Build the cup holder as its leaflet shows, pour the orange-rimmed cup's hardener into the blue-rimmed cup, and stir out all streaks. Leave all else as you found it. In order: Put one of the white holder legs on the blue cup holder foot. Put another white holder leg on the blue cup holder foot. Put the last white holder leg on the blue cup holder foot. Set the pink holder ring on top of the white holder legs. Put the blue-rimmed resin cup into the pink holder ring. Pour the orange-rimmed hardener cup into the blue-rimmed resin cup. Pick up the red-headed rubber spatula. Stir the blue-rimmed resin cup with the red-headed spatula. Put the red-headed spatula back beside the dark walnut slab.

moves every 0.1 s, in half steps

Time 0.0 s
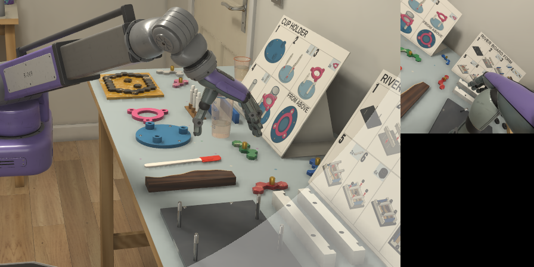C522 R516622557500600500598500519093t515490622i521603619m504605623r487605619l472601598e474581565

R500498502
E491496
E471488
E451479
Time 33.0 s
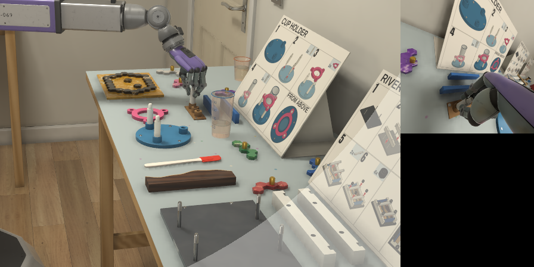C522 R501653708500600500587500450009t516536621i524559622m506559623r492530574l483531566e450603720

R497454495t500509497i499497499m499494498r500499496l501499496
R496454484500502500500t500507498i500498500m499495499r500499496l501499496
R491464457500508500500m500495498r500499496l500500497
R484476424500512500500r500499496
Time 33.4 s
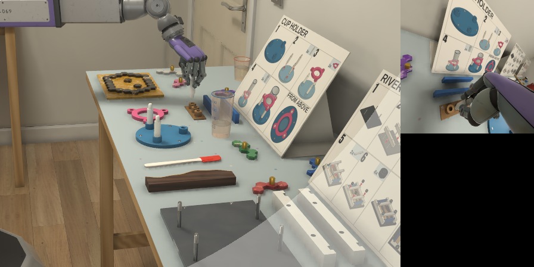C522 R500645704500600500585500448009t516535622i524558622m506559623r492529570l484530560e449596717

R476488392500516500500r500499496l500500498
R473496374500518500500
R471500366499520498500r500500496l500500499
R473502365499518498500t500509497l500501499
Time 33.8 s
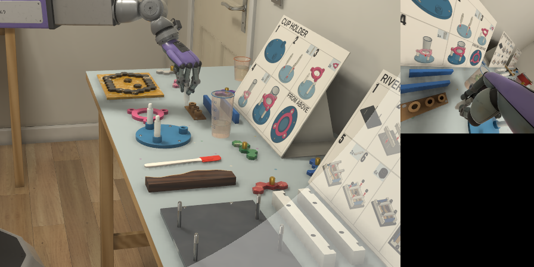C522 R496644681500600500579500438009t516535622i524558622m507559623r492528567l483530558e447595700

R481504372500518500500t500510496i499497499m499494497
R492508384498516501500t500511496m499493497r500500497
R502510410498512501500i499496499
R508510439497508499500
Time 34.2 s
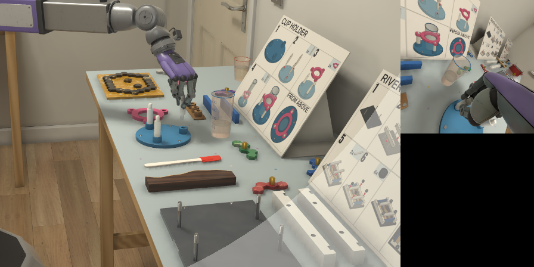C522 R494645658500600501572501431008t516536621i524559622m506559623r492528564l483531557e448596683

R506506469
Rt500506498i499498500m500495498
hold
R498498501500500500500r499501499
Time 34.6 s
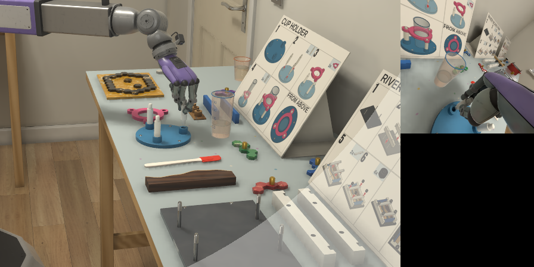C522 R495646654500600500571500429009t516535622i523559622m506559623r492528564l483531557e449597680

Rt500507498
R498502501
R499510503
R499516503
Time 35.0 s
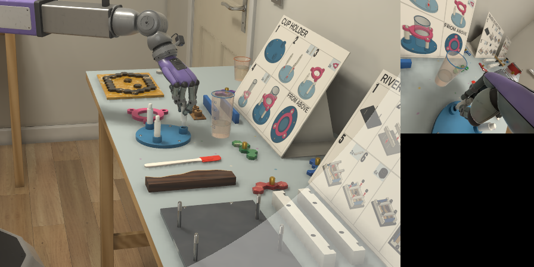C522 R495648655500600500571500429009t515535622i523559622m506559623r492529564l483531557e449598680

R499520503
R498520501
R498520501
R497516499
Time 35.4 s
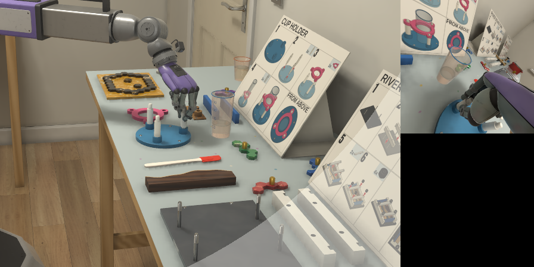C522 R495652655500600500571500429009t515535622i523559622m506559623r492529564l483531557e449602680

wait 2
Rt500509497r500500499
Rt500510496i500497499m500494497
Rt500508497m500495498
Rt500502500i500499500m500498500
R500500500500498500500t500499500i500501500m500501500r499500500
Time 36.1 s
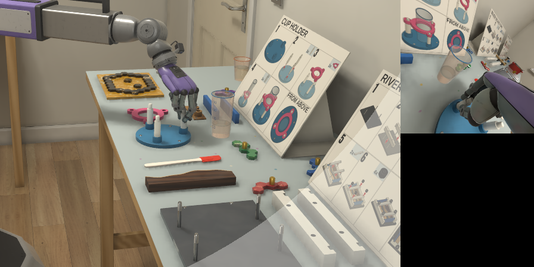C522 R495653655500600500571500429009t515535622i524559622m506559623r492529564l483531557e449603680

R500500500500496500500t500499500r499500500
R498498501t500499500i499501500m500501500r500500499
R497482499t500499500i499501500m500501500r500500499
R497462499t500497500i500503501m500503500
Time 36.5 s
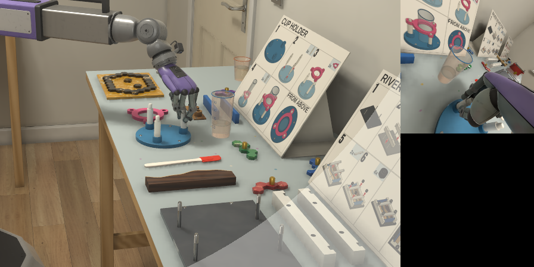C522 R495652655500600500572500431012t515533622i523560622m506561623r492529565l483531557e449602680

R498446501t500494500i500507501m500507500r500500503l500500504
R494442506500502500500t500491500i501510500m500510500r500501507
R483452523500504500500t500489500i501512500m500511500r500501505l500500509
R468468542500504500500t500489500i501512500m500511500r500500503l500499507
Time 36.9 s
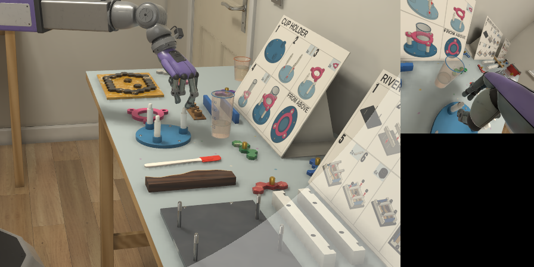C522 R494642657500600500571500430032t515524622i524570624m506571623r492529570l482531562e448594682

R450486568500506500500t500489500i500511499m500511500r499502507l500501508
R437500586500508500500t500489500i500511500m500511500
R429520597501510502500t500488500i500511500m500511500r500501503l500502504
R430536594501508502500t500488500i500511499m500510500r500500501
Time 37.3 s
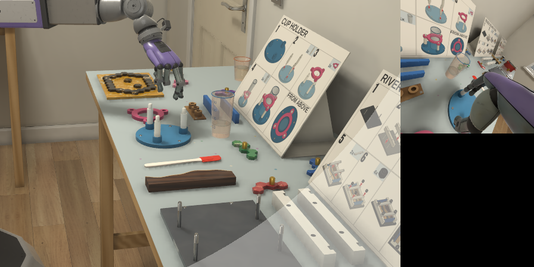C522 R483642672500600500567499426060t515510622i524585623m506585623r491531577l482532569e437594696

R437546586501508502500t500489500i500510498m500510500r500500501
R445544575501508502500t500489500i500510498m500511500
R456534558501506502500t500489500i500510497m500511500
R469520539t500490500i500508498m500510500
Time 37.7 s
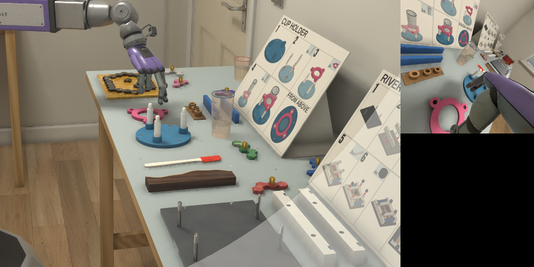C522 R473649686500600500564500423084t515498622i524597621m506597623r491531578l482532570e426601710

R484508520502502499500
hold
hold
R499500498501500502500i500501500
